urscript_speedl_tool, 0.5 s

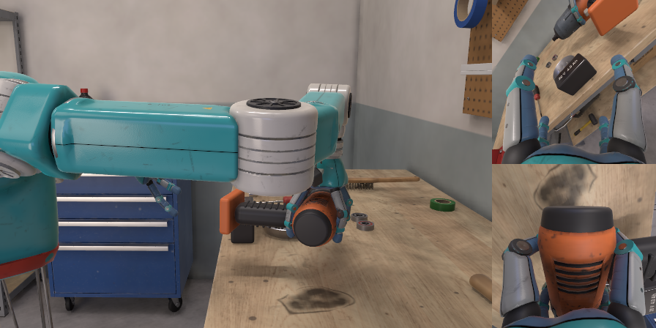R 129 259 730, -4 100 -1, -44 -1 90, 91, tips 0 -50 123, 56 0 124, 0 54 124, -46 0 123. L -133 230 928, 90 41 -14, -13 -5 -99, 126, tips 0 73 123, 73 0 123, 0 -73 123, -73 0 123. Camera 1247, 0 20 98, 100 0 0

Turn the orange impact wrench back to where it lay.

speedl(in_tool([-0.001, -0.001, -0.001, -0.01, 0.00, 0.00]), a=5) # right
rq_move(102) # right
set_thumb([0.000, 0.000, 0.000]) # right
set_index([0.000, -0.002, 0.000]) # right
set_middle([-0.004, 0.002, 0.000]) # right
set_ring([0.000, 0.000, 0.000]) # right
speedl(in_tool([0.001, 0.001, -0.005, 0.00, 0.00, 0.00]), a=5) # left
rq_move(0) # left
set_thumb([0.000, 0.000, 0.000]) # left
set_index([0.000, 0.000, 0.000]) # left
set_middle([0.000, 0.000, 0.000]) # left
set_ring([0.000, 0.000, 0.000]) # left
